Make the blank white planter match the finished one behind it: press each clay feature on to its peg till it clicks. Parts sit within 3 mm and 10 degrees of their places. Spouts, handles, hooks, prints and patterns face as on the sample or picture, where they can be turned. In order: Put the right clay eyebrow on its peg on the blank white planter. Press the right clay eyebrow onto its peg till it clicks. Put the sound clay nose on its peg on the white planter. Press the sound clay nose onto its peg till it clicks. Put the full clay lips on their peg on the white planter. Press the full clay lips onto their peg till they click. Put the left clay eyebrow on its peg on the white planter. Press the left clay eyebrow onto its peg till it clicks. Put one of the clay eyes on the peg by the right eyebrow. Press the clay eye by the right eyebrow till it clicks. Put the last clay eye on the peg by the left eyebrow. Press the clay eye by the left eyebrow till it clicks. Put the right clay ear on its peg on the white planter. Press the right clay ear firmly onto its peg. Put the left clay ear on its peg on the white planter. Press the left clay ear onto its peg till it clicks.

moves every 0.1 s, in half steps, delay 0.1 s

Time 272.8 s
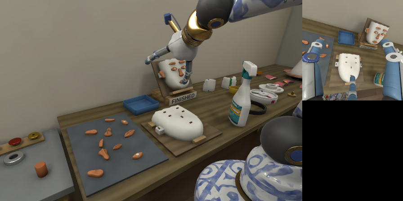C525 R519533402476560577597506525142t500418647i571541647m429541647e608483325

hold
B500503499
B500510496
B499520492
B499530489
B498537487
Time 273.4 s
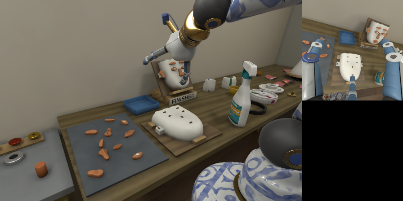C525 R517533399478560577597506524142t500418647i571541647m429541647e606483322

B498542485
B498544483
B499544483
B499541485
B499535487
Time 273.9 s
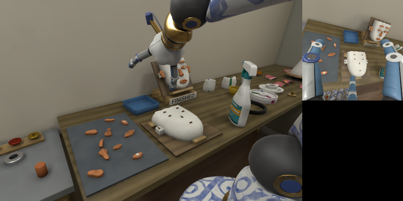C525 R506533386482560578598506518142t500418647i571541647m429541647e591483305

B499526490
B499516494
hold
hold
hold
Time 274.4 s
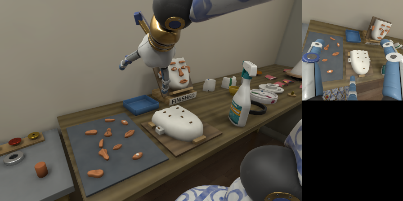C525 R501533381484560579599505516142t500418647i571541647m429541647e583483296

hold
hold
hold
hold
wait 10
Re493500484
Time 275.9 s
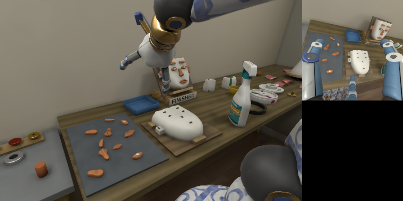C525 R501533381484560579599506516142t500418647i571541647m429541647e583483296

Re487500475
R500500500500498500500t500504500i496498500m504498500
R498500502502494498500t500510500i492495500m508495500e497502487
R494502501507488495500t500512500i490494500m510494500e502502490
R490506500514480491500t500510500i491495500m509495500
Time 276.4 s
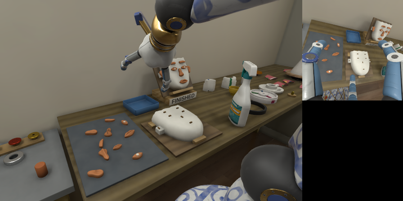C525 R501533381482559579598504519133t500425647i565537647m435537647e581483292

R485508501522470486500t500507500i491495500m509495500
R481510504527462481500t500505500i491495500m509495500
R475512503528456478500t500505500i491495500m509495500
R470514504529452474500t500506500i491495500m509495500
R468516505527452471500t500507500i491495500m509495500
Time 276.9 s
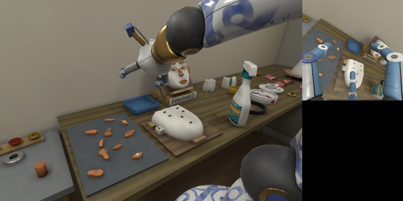C525 R495535382465546582586482547105t500436647i551530647m449530647e583484290

R462520506524452468500t500508500i491494500m509495500
R458524505522452466500t500508500i490494499m510494499
R456526506518452465500t500508500i490494495m510494495
R456528506516452465500t500508500i490494491m510494491
R453528508514452464500t500508500i489494487m511494487
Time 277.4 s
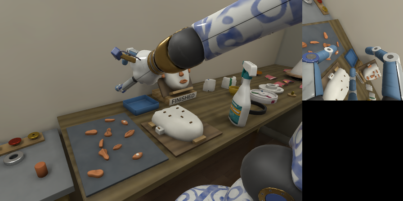C525 R484541383445545570549449571074t500448647i536521644m464521644e579482293

R456528506512452466500t500510495i490495490m510494490e438486511
R462526506509456469500t500512490i491495494m509495494e429488498
R468526505507458469500t500512488i497498498m503498498
R468528507507456467500t500512490i496498499m504498499
R466534507506452462500t500509495i497498500m503498500
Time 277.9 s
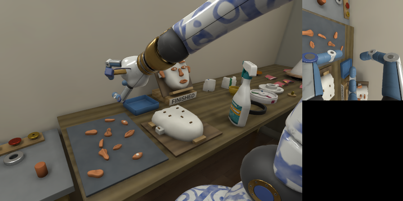C525 R473549384436558550500434575044t500466636i524514633m476514633e563478296

R464536506507446461500t500507498
R464538506507442459500t500503501i499500500m501500500
R468540505508442457500t500498501i494497497m506497497
R468542505508442455500t500496499i499500500m501500500
R470544504507442452500t500502499i501500501m499500501
